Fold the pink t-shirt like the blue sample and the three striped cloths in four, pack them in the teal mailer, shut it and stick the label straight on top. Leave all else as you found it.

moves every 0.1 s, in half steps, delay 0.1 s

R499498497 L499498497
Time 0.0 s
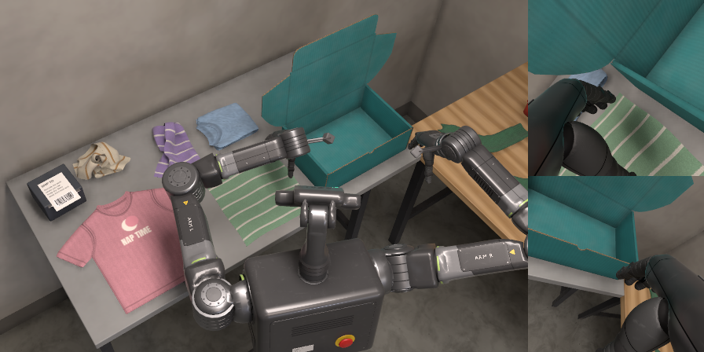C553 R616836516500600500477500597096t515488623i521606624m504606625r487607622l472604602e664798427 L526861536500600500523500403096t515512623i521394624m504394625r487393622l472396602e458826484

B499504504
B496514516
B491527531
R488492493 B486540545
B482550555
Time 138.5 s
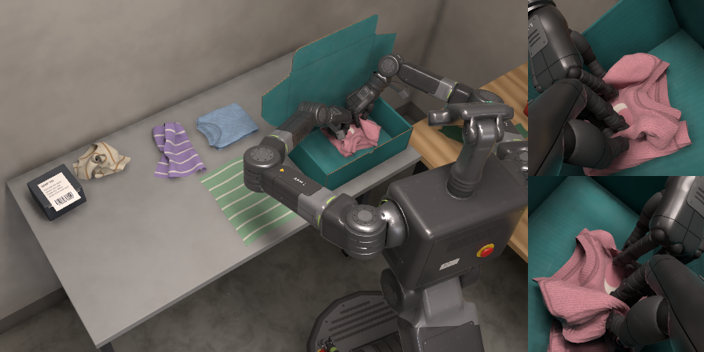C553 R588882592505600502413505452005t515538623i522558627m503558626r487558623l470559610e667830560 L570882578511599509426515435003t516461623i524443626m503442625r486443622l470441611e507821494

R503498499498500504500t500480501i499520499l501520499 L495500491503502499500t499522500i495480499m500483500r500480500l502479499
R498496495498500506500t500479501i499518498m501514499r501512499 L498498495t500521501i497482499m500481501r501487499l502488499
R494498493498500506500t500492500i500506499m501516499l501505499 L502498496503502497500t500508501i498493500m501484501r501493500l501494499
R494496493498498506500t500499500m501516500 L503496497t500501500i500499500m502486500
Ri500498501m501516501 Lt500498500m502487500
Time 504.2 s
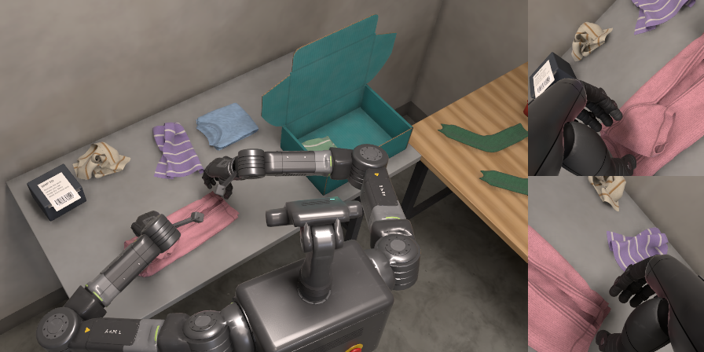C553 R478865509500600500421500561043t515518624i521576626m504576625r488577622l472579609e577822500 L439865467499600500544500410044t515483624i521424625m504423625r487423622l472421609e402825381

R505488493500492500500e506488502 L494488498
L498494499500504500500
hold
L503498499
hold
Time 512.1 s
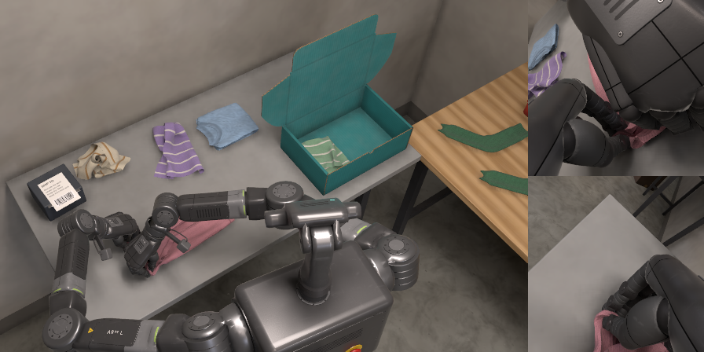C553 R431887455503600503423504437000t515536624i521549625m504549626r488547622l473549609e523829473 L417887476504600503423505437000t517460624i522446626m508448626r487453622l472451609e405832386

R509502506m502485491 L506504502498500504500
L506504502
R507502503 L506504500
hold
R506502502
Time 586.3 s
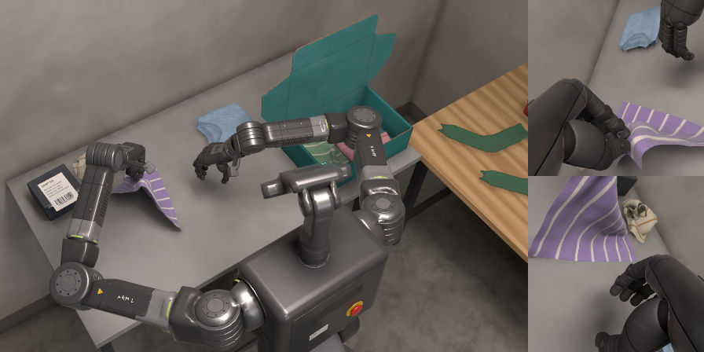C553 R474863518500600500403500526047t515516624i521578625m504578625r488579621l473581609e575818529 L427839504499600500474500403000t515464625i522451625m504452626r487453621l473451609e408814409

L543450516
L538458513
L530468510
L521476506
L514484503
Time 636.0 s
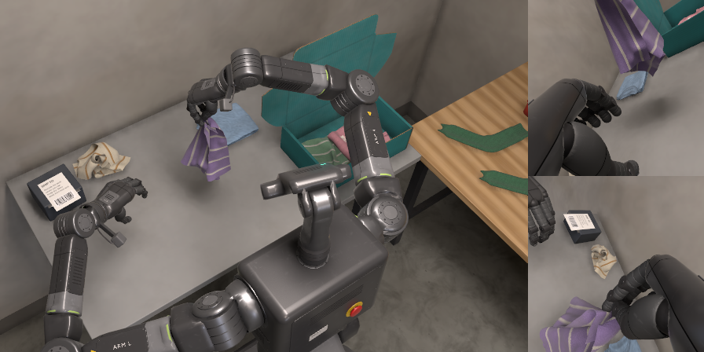C553 R470798514500600500403500526000t516557617i523551624m506558627r489544619l473550609e564782525 L426841477521591536455542421057t515489624i521417625m504417625r487417621l472415609e408823367

hold
hold
hold
hold
hold
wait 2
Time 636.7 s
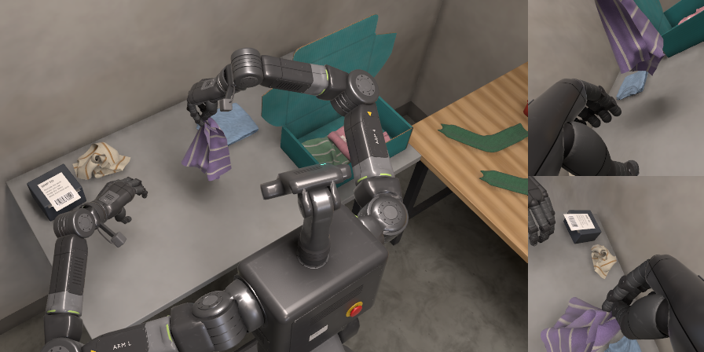C553 R470798514500600500403500526000t516557617i523551624m506558627r489544619l473550609e564782525 L426841477521591536455542421057t515489624i521417625m504417625r487417621l472415609e408823367

hold
hold
hold
hold
hold
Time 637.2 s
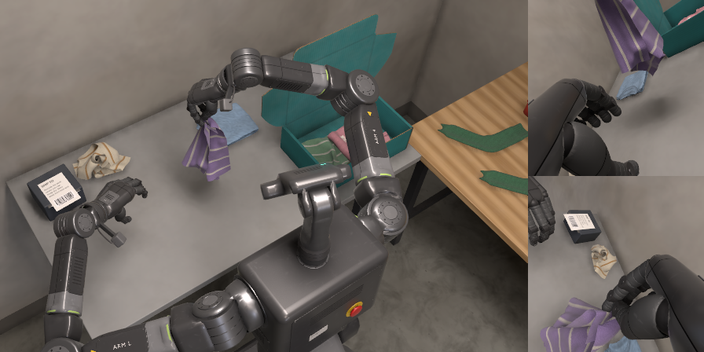C553 R470798514500600500403500526000t516557617i523551624m506558627r489544619l473550609e564782525 L426841477521591536455542421057t515489625i521418625m504417625r487417621l472415609e408823367

R503498499500502500500 L504498500501498498500t500496500i500505500m500504500r500505500l500505500
R502500501500506500500 L506498500499494497500t500495500m500505500
R500500504500510500500 L509500499497488497500t499500500i499500500m500501500
R500500506500516500500 L513500501495482496500t500490499i499505500m500502500
R497500507500522500500 L516502502491476494500t500499500i500501500
R496502509500526500500 L518500503490470492500t501493499i500505499m500503499
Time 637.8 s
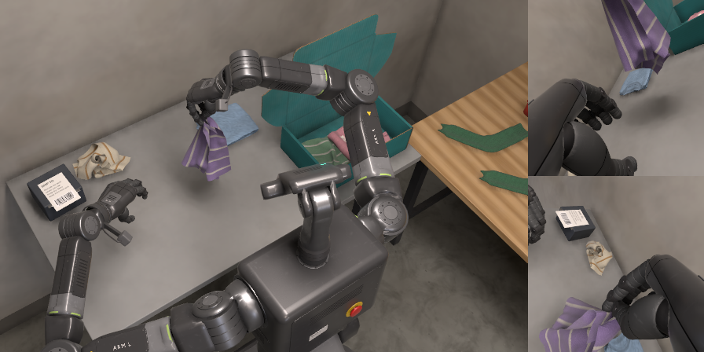C553 R470799516500600500407500536000t515557617i522550624m507559628r489544619l473550609e563781525 L428841477520591535466540415044t515482624i521423625m504422625r487421621l472420609e408822365

R495500511502528501500 L520502504491468490500t500503500i500499500m500501500
R495500513502530501500i497480489 L519502506492466488500t500502500
R495504513500530500500t508520486 L519502506493466486500
R493504512499530502500 L519502506493466486500
R494504510500532500500 L519502508493466484500
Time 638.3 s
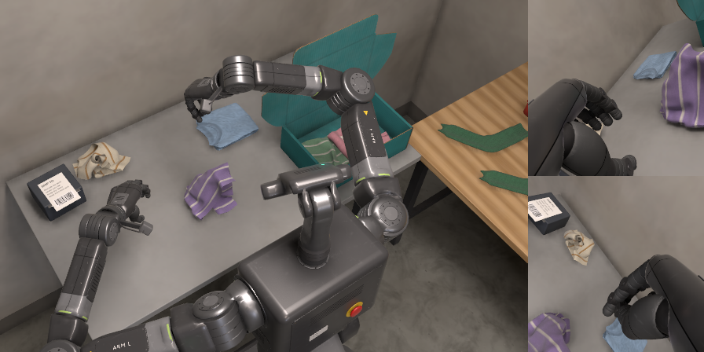C553 R467800519500600500420500560000t512559616i521547623m508560628r489544619l473550609e560779524 L432843479519592534498535406046t515484624i521423625m504422625r487421621l472420609e408820364

R495502511500532500500r500501500l500502500 L520502508493466484500
R495500511502532501500l500503500 L519502508494466483500
R495502511502530501500 L520502508496466483500
R495502511500532500500t507515491i498486493m497482491r500502500 L520502510499466482500
R494502510500532500500t505508496i499491495m497484492r499502501e479484487 L518502509499468482500
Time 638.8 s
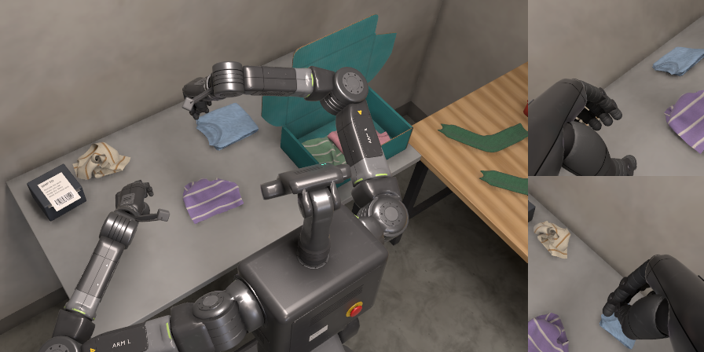C553 R465801521500600500436500577000t512558616i521547623m507560628r489545619l473552609e555776521 L436843481522591536526530408046t515484624i521423625m504423625r487421621l472420609e407823367

R495502511500532500500t504501501i500495497m497487494r499503501 L518502509499468480500
R495502511502532501500t503494504i500501499m498489495r499503502 L518502509501468481500
R495504511500532500500t502486507i500507502m499491496r500503502 L519504508503466482500
R494502510500532500500t502485507i500507503m501492497 L520502510504466480500
R494502510500532500500 L520502510506468481500
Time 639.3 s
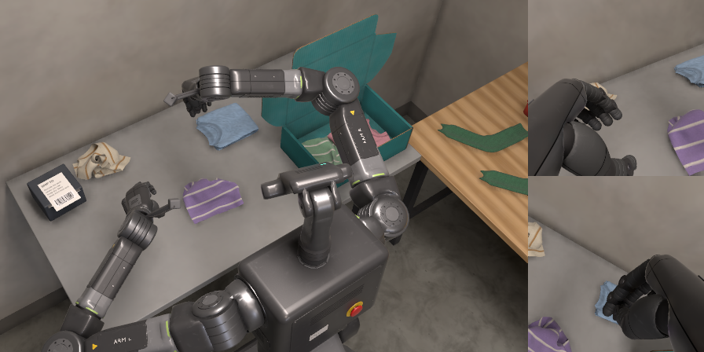C553 R463802525500600500462500593000t511551621i522548622m504557628r488550622l473553609e549774518 L440844484526585545558524422046t515484624i521423625m504423625r487421621l472420609e408829373

R495502511500532500500t502490504i501505502m501494497r500501500 L519502512508468481500
R495502511500532500500t502492503i501504501 L519504512508468481500e506530533
R498500510502526501500i501504502 L515502511507474483500
R500500504502514501500i502504502 L509500506504486491500
Rt501491503
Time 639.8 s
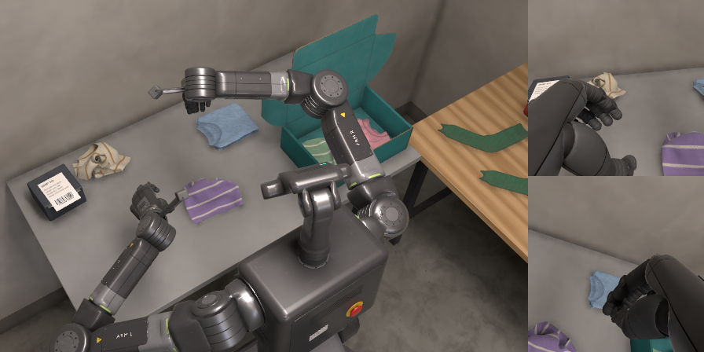C553 R462803527500600500482500598000t512550621i522548623m504556627r488551622l473553609e543773515 L443845486527580554575519436046t515484624i521423625m504423625r487422621l472420609e410835379

R503498499m500495498
hold
hold
R504498500t501493502i501504501m500497498
Ri501503501
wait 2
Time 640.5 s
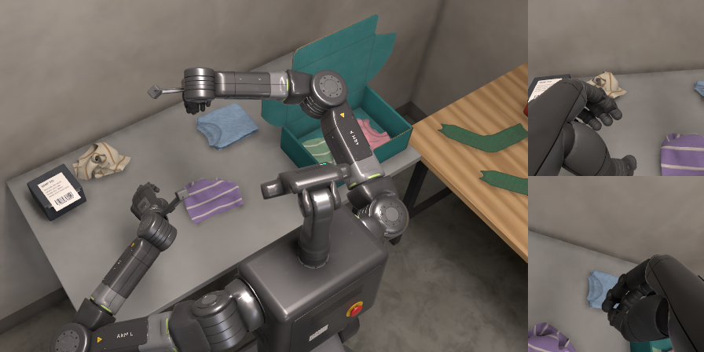C553 R462803527500600500481500598000t513544623i524552624m503553626r488551622l473553609e543773515 L443845486527580554574519436046t515484624i521423625m504423625r487422621l472420609e410835379

Rt501510496i499494498m501496498r500499499
Rt503526486i497486494m501491496r500497498
Rt505536476i497480490m501488494r501495498
Rt503525485i496488494m501490495r500498499
Rt500507496i499496499m501494497
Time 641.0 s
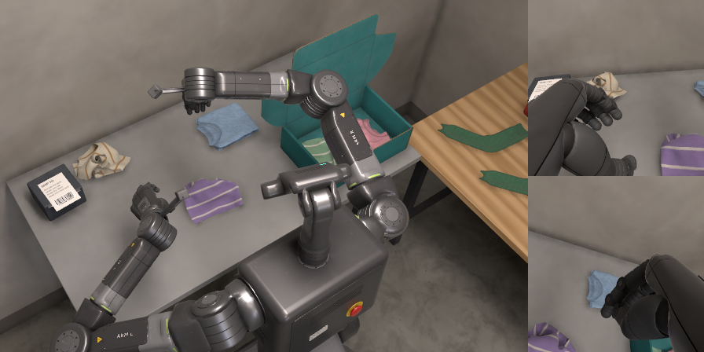C553 R462803527500600500481500598000t512559615i519544621m502550625r488546619l473553609e543773515 L443845486526580554574519436046t515484624i521423625m504423625r487422621l472420609e410835379

Rt501499501i503498499m501496498r500502501 Lt500501500i500499500m500499500r500499500l500499500
R504500500t501493504i504503500m501501499r499506502l499504501 Lt500504500i500496500m500496500r500497500l500496500
R509504499500498500500t497473509i502518503m500515502r499517503l498513502 L504500500497504501500
R520512499500492500500t497458510i502534504m499529503r499527502l498523501 L507502499494510504500l500498500
R531520498500486500500t496452509i502535503m500530502r500527500l500524499 L510504497489514506500
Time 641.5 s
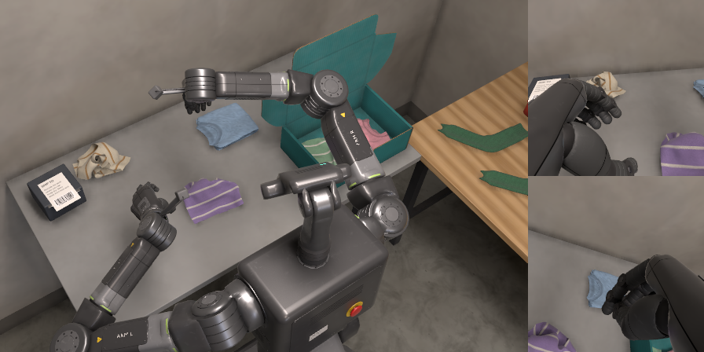C553 R463804527500600500479500598007t512540623i525560624m502564627r487564623l471566611e545774516 L443846486527581552572519434053t515487624i521419625m504419625r487419621l472416609e409834379

R542532498500480500500t500469502m501518499 L512506496485520511500
R550542494500476500500t501488499i498509499r501508499l502509498 L515510495482524512500
R553552491500472500500t502497499i498502500m501501499l501504499 L517512496481528516500
R556556490498470499500t502500500i498500501r500501500 L519512497481530516500
R557560489498468499500 L520514498480530518500
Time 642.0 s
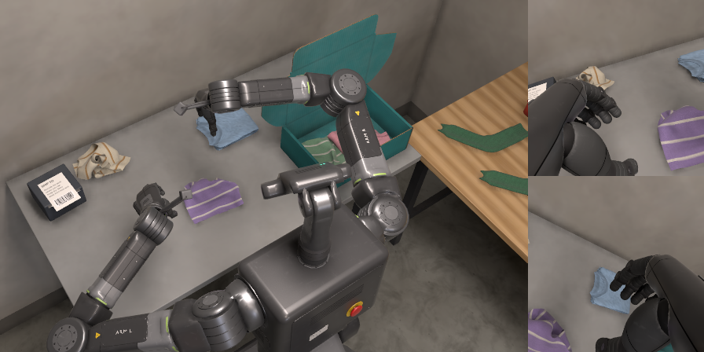C553 R475816525500600500457500590057t513510625i523583625m504581626r488582622l473584609e559781524 L446849484526591532553514416054t515487624i521419625m504419625r487419621l472416609e408831382

R555560486498466499500t501501500e576538525 L520514498482528518500
R554564483500464500500i499499500e574540519 L522514500482528518500
R553568481500464500500t501501500e576540516 L522514500484530519500
R552572478500464500500 L523514501484528519500
R553574476498462499500t502501499i499499500 L523514503485528520500
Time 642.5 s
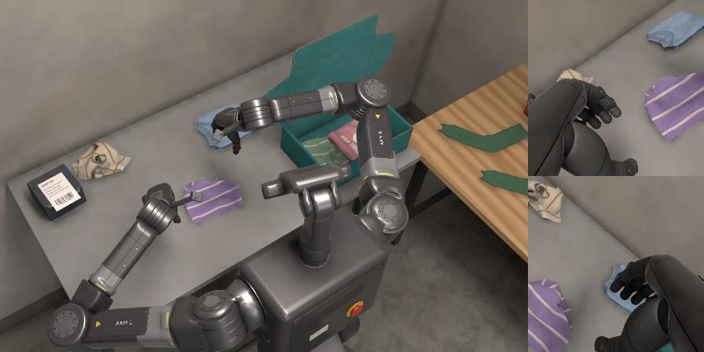C553 R488833520500600501432500573055t514512625i522582625m504581626r487582622l473584609e578791529 L451854484516598513529508405054t515487624i521419625m504419625r487419621l472416609e407829389

R551578475498460499500 L524514504485528520500
R552582474500460500500i499500500 L526514504487528521500
R545574473499464502500 L524512504488524519500
R538562476499470502500 L521512502491518516500
R527546481500478500500 L514508502494514510500
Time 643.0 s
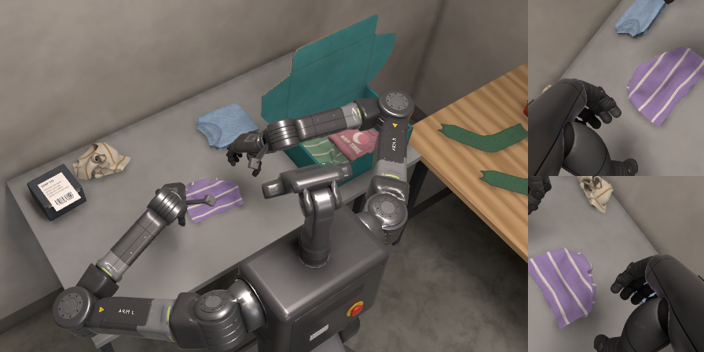C553 R498850515500600500414500552054t515513624i521581625m504581626r487582622l473584609e594803528 L455857484503600502510502401054t515487624i521419625m504419625r487419621l472416609e408828399

R519530486500484500500 L511504500497510507500
R510514491 L504500500
R503504497
hold
hold
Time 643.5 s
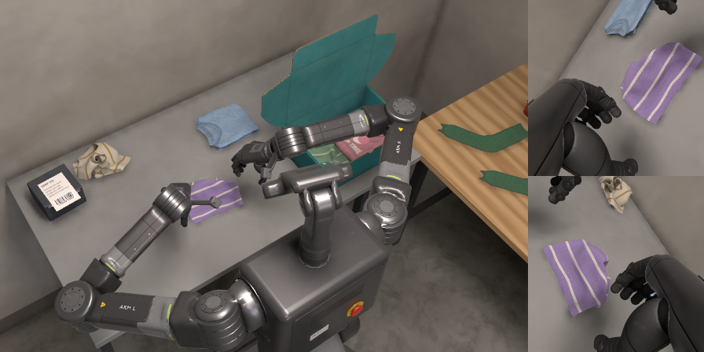C553 R500854514500600500411500546054t515513624i521581625m504581626r487582622l473584609e598806527 L457858485500600500506500400054t515487624i521419625m504419625r487419621l472416609e409828400

hold
R499498497500498500500t500503500i500497500m500497499r500497500l500497500 L500498496
R494498498500494500500t500508500i500496500 L498498495
R489500495500488500500t500502500i500498500m500498500r500498500 L496498494500502500500
R485502494500484500500t500506500i500496500m500498500 L495496491
R480506492500478500500t500498500i501500500m500499500e486496503 L490496487500502500500
R473510491500474500500 L487494484500504500500
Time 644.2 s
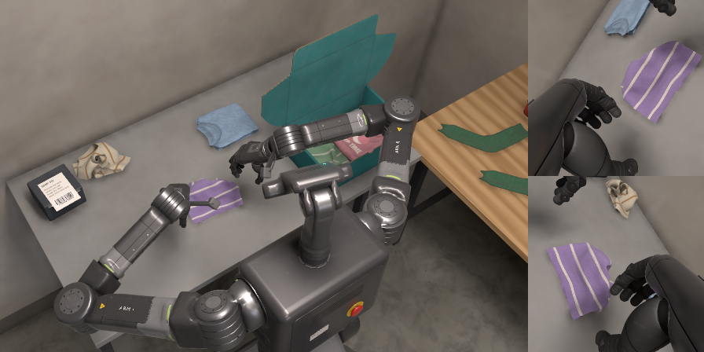C553 R497855513500600500407500536044t515519624i521577625m504578625r487579622l473581609e596806528 L455858483500600500505500400054t515487624i521419625m504419625r487419621l472416609e408828398

R468512489500468500500i500501500 L485494483
R465516490500466500500 L484494481500504500500
R463518489500464500500 L484496481500504500500
R461520489501464503500 L482496482500504500500
R462522487501464503500 L482496482500506500500
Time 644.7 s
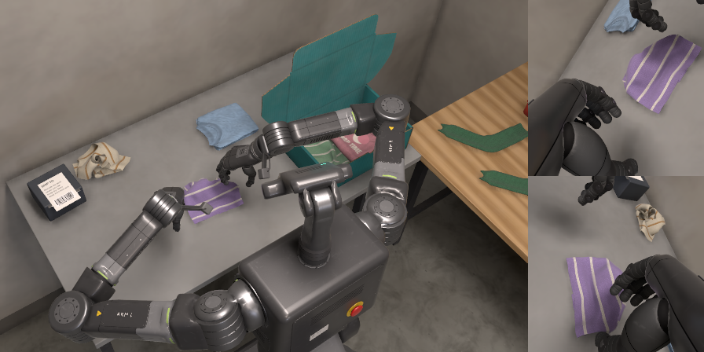C553 R489859511500600500401500511047t515516624i521578625m504578625r487579622l473581609e588807529 L452857480500600500502500400054t515487624i521419625m504419625r487419621l472416609e407826392

R462524487500464500500 L479496483
R460526486500462500500 L478498480500506500500
R456528486499462502500 L477498482
R454532486499460502500 L476498479500506500500e498486467
R454534486499460502500 L477498482500506500500e497484466
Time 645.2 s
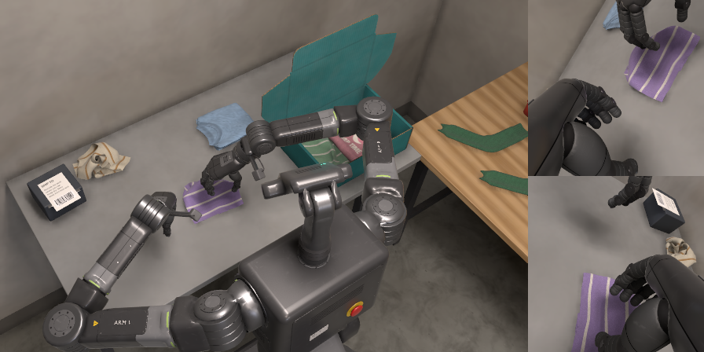C553 R478867508500600499403500476047t515516624i521578625m504578625r487579622l473581609e577812530 L445857475500600500497500400054t515487624i521419625m504419625r487419621l472416609e406824384

R457538484501460503500 L478498480500506500500
R460542486501466503500e445528491 L478498480500506500500
R468544489501474503500 L479496483500506500500
R477546493500482500500 L482496486500506500500
R487544495500488500500 L487498488500506500500
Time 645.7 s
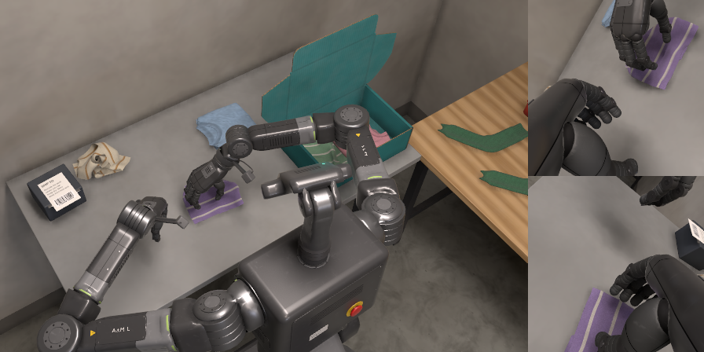C553 R468878505499600499413499451047t515516624i521578625m504578625r487579622l473581609e565819528 L439857471500600500491500400054t515487624i521419625m504419625r487419621l472416609e406821376

R493536497 L493498491500506500500
R497524497 L496498494
R501516498 L499498497
R501508498500498500500 L501498498
hold
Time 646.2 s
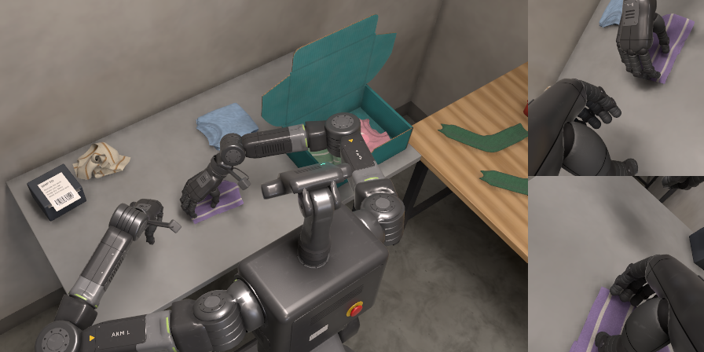C553 R467884505499600499414499449047t515516624i521578625m504578625r487579622l473581609e562823526 L438857470500600500489500401054t515487624i521419625m504419625r487419621l472416609e406820374

hold
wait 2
R504496502
L504498502
hold
L504498502
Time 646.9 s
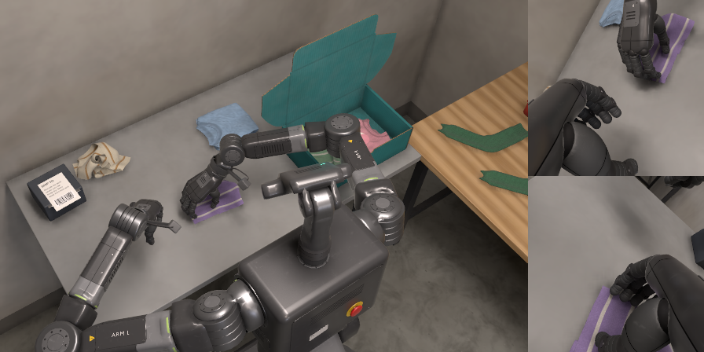C553 R467884505500600499415499448047t515516624i521578625m504578625r487579622l473581609e562823526 L438857470500600500489500401054t515487624i521419625m504419625r487419621l472416609e406821374

hold
hold
R504506500
R504514500
R502522501
R502520501
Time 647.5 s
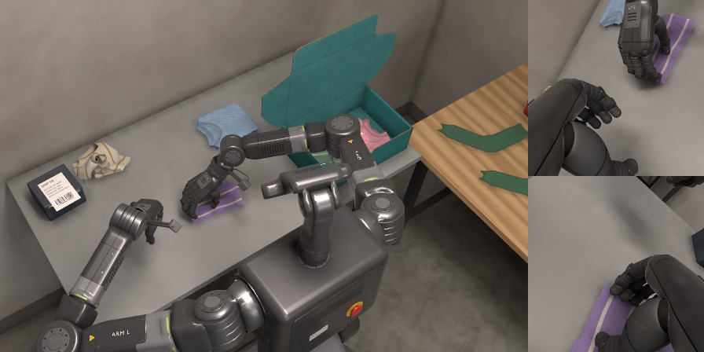C553 R467886505499600499415499448047t515516624i521578625m504578625r487579622l473581609e562825526 L438857470500600500489500401054t515487624i521419625m504419625r487419621l472416609e406821374

R503512499
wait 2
Rm500501500
Rt500500501i500501500
Rt500505500i500495500m500496500r500495500l500494500
hold
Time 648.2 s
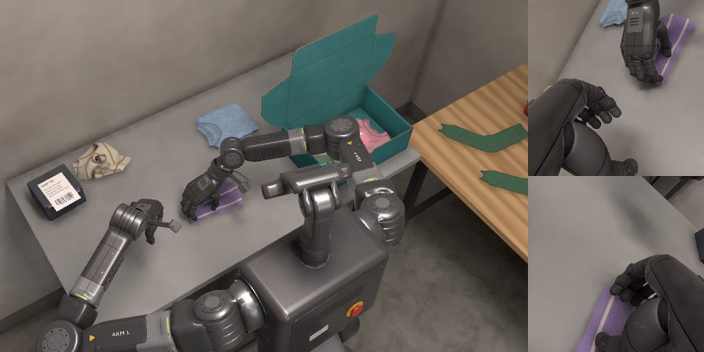C553 R467887505500600500414499448047t515516624i521577625m504577625r487578622l473579609e562825526 L438857470500600500489500401054t515487624i521419625m504419625r487419621l472416609e406821374

Rt500505500m500496500r500495500l500495500
Rt500504500i500495500m500496500r500495500l500495500
Rt500504500m500496500r500495500l500495500
Rt500504500i500495500m500496500r500495500l500495500
Rt500505500i500495500m500496500r500495500l500495500
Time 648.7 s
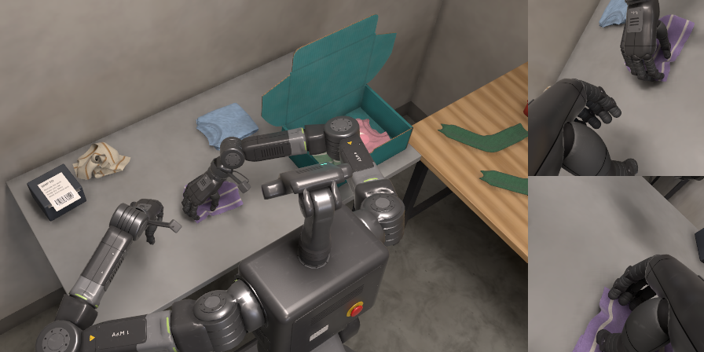C553 R467887505500600500414500448036t515519624i521570625m504571625r487570622l473571609e562825526 L438857470500600500489500401054t515487624i521419625m504419625r487419621l472416609e406821374

Ri500495500m500496500r500495500l500495500
R503506499t500505500i500495500m500496500r500495500l500495500
Rt500505500i500495500m500496500r500495500l500495500
Rt500505500i500495500m500496500r500495500l500495500
Rt501506500i500495500m500496500r500495500l500495500
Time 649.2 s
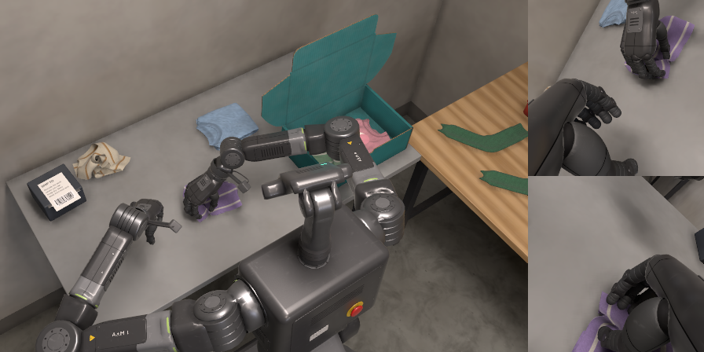C553 R467887505500600500414499448025t514523624i521562625m504565625r487562622l472563609e562825526 L438857470500600500489500401054t515487624i521419625m504419625r487419621l472416609e406821374

Rt501506500i500495500m500496500r500495500l500495500
Rt501506500i500495500m500496500r500494500l500495500
Rt500506500i500495500m500496500r500494500l500495500
Rt500506500i500494500m500496500r500494500l500495500
Rt500506500i500494500m500496501r500494500l500495500
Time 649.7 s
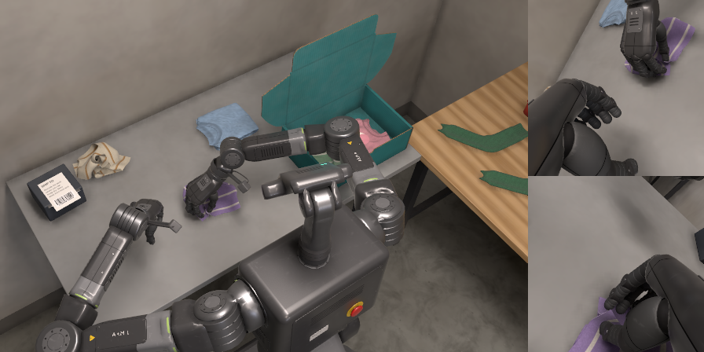C553 R467887505500600500414499448012t515530625i521555626m504558625r487554622l472555609e562825526 L438857470500600500489500401054t515487624i521419625m504419625r487419621l472416609e406821374

Rt500507500i500494499m500496500r500494500l500495500
Rt501507499i500494498m500495500
Rt501502499m500494499
Rm500495500
Rm500495500
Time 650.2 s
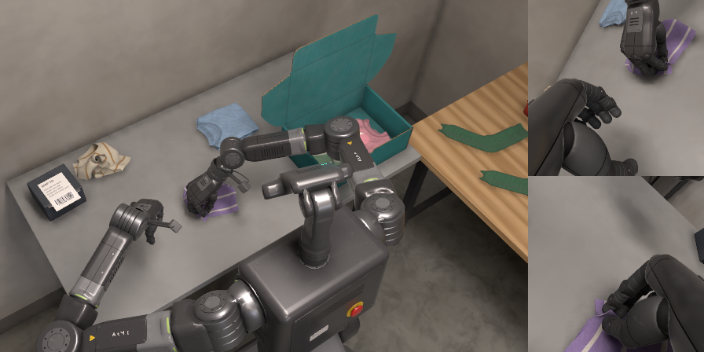C553 R467887505499600500414499448001t514534624i521549625m504551625r487547622l472549609e562825526 L438857470500600500489500401054t515487624i521419625m504419625r487419621l472416609e406821374

Rt502511498i499497499m500499499
Rt504528489i498488494m501496496
Rt507542478i497479489m501492494
Rt508544473i499475486m501489493
Rt509543474
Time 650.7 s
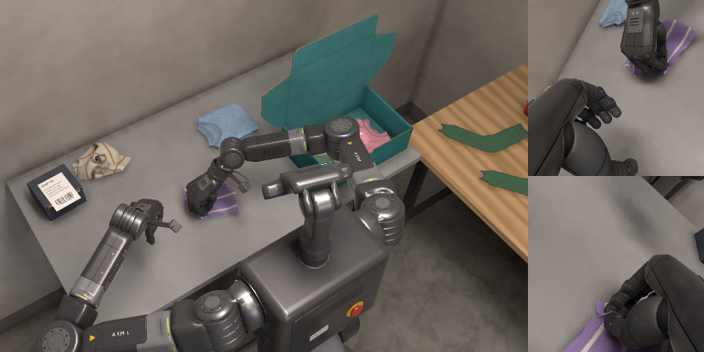C553 R467887505499600499415499448000t513538624i520550625m504550624r487547622l472549609e562826526 L438857470500600500489500401054t515487624i521419625m504419625r487419621l472416609e406821374

Rm501488494
Rt508542474
Ri497475486
Rt508542474i497474486
Rm502487493
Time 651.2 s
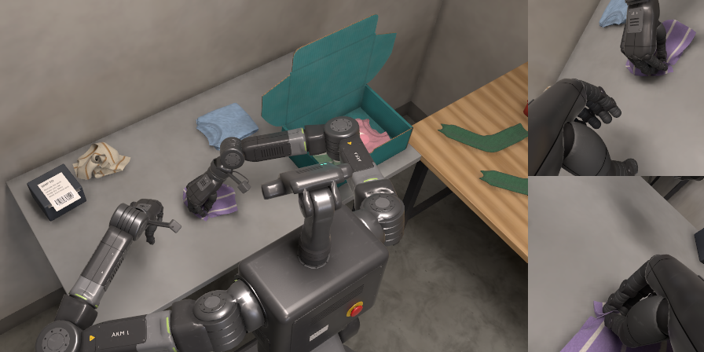C553 R467887505499600499415499448000t513539623i521549625m503549625r487547622l472549609e562826526 L438857470500600500489500401054t515487624i521419625m504419625r487419621l472416609e406821374

Rt508543474
Lt500498500i500502500m500502500r500501500l500502500
R506500502 Lt500494500m500501500
R506494502 L504498502t500499500m500502500
R508484501499500502500 L506498502m500501500r500501500
R510472502e514482508 L507498503t500502500
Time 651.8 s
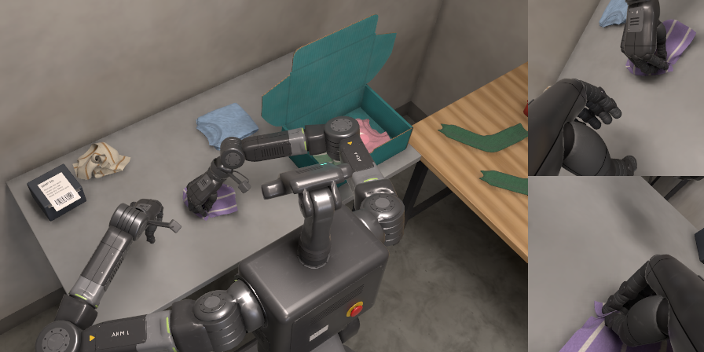C553 R467887505499600499415499448000t513540623i521548625m503549625r487547622l472549609e563825526 L438857470500600500489500401050t515485624i521421625m504421625r487420621l472418609e406821374

R516460504498502504500 L511500505
R522452505 L513500505
R526450506498500504500 L514500508
R529450509498500506500 L516502509
R533450514496502505500 L519504512
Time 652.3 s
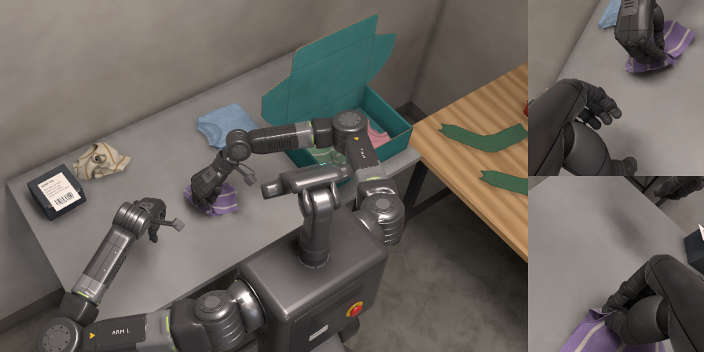C553 R472876506496600498414496449000t513540623i521548625m503549625r487547622l472549609e570820528 L441857472500600500489500401050t515486624i521421625m504421625r487420621l472418609e406822377

R539452516496502505500 L521504513
R544458518496504505500 L522504515
R547464517495504507500 L524506516
R549470518495504507500e558486500 L525506519
R550474516496506505500 L527506520
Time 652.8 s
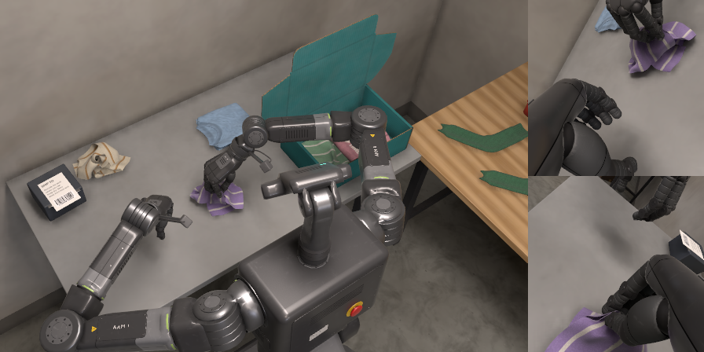C553 R482867510491599495413489451000t513540623i521548625m503549625r487547622l472549609e583817529 L446859476500600500489500401050t515486624i521421625m504421625r487420621l472418609e406825383

R552478517498506504500 L530506523
R553484517498508504500 L532508526
R555488518498510504500 L535510530
R555492518497510501500 L537512530
R553500517497510501500 L539514531
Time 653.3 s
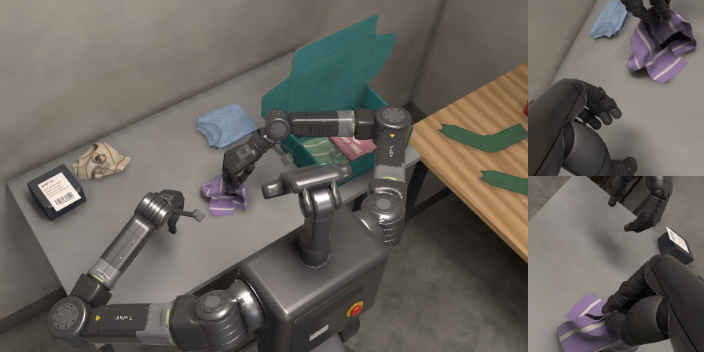C553 R495863515487599494410486458000t513540623i521548625m503549625r487547622l472549609e598815527 L453862483500600500489500401050t515486624i521421625m504421625r487420621l472418609e408828394

R548506515500508500500 L535514530
R539508511500508500500 L531512525
R531506508500506500500 L526510521
R521506506500506500500 L518508514
R514504503 L512506507
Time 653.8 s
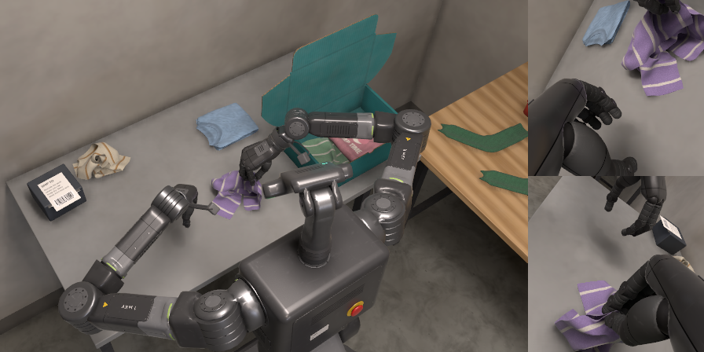C553 R504865518487599495408486464000t513540623i521548625m503549625r487547622l472549609e608816523 L461865489500600500489500401050t515486624i521421625m504421625r487420621l472418609e411832403

L506502502
hold
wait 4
R499498497 L499498497
L497498497
hold
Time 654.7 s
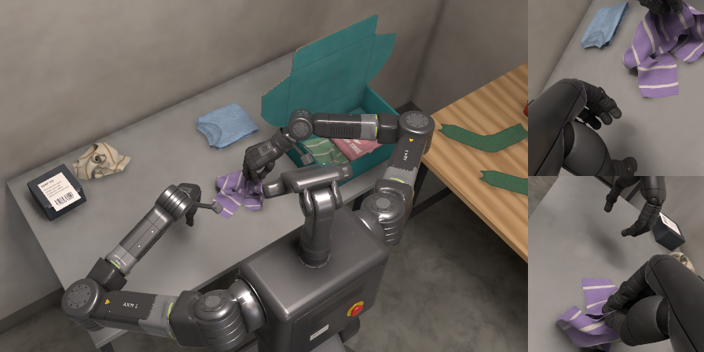C553 R504865518487599495408486464000t513540623i521548625m503549625r487547622l472549609e608816523 L461866489500600500489500401050t515486624i521421625m504421625r487420621l472418609e411832403

hold
hold
R502500501500502500500 L504498502500502500500
R507502505500504500500 L505498504500504500500
R513506512500506500500 L510496513500508500500
R519508516499510502500 L511496520500510500500
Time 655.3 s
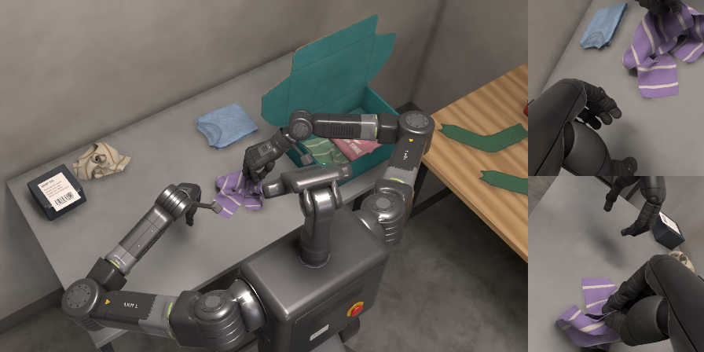C553 R505866519487599495407486466000t513540623i521548625m503549625r487547622l472549609e609816523 L462866491500600500486500401050t515486624i521421625m504421625r487420621l472418609e411832405

R523512522499512502500 L517498528500512500500
R528518527499514502500 L521500534500514500500e509494536
R527522528499516502500 L521498539502516501500
R526524526498516504500 L519496538502516501500
R521524522500516504500 L519498534500514500500
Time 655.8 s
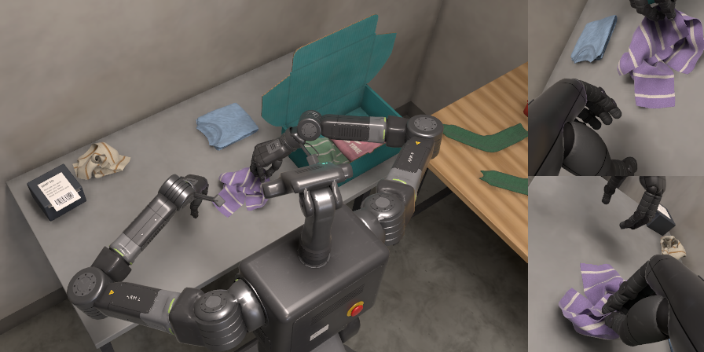C553 R511870525485599496404484476000t513540623i521548625m503549625r487547622l472549609e616817519 L466866498500600500476500403050t515486624i521421625m504421625r487420621l472418609e414831413

R517522518501512503500 L517498526500512500500
R511516509500508500500 L510498517502508501500
R507510505500506500500 L504498510502506501500
hold
hold
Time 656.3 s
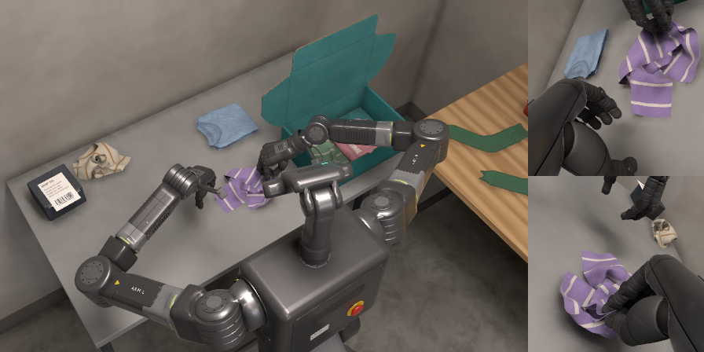C553 R514875529483598497403482485000t513540623i521548625m503549625r487547622l472549609e619817518 L469866504500600500468500405050t515486624i521421625m504421625r487420621l472418609e416831418

L501498498
hold
hold
B496500500
B483500500
B468501501
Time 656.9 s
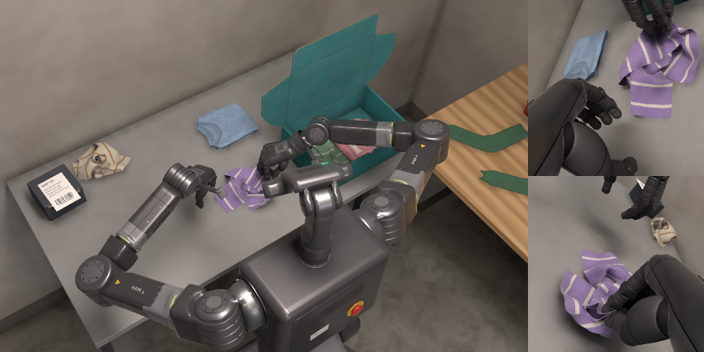C553 R514876529483598497403483485000t513540623i521548625m503549625r487547622l472549609e620817515 L469866504500600500468500405050t515486624i521421625m504421625r487420621l472418609e418831416

B456501501
B452501501
B458501500
L496502505 B471501500
hold
